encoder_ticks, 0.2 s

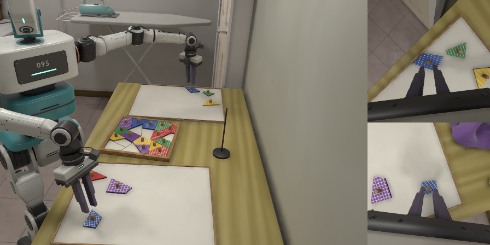R joints 94 19 -104 60 -86 70 26, 643 -133 72, 20 5 -98, 26 -97 0, 24. L joints 82 100 -92 44 94 -80 -139, 164 836 72, -1 10 -99, 99 12 0, 24. Torso joints 377. Base. Camera 1366 -478 832, -59 63 -51, 71 70 4
3114,2262,870,2728,1068,2846,2348,24,2985,3182,997,2547,3119,1143,471,24,377,0,0,2048

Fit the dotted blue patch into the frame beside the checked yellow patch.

3104,2252,868,2713,1060,2832,2345,24,2980,3146,969,2475,3146,1167,438,24,378,0,0,2048
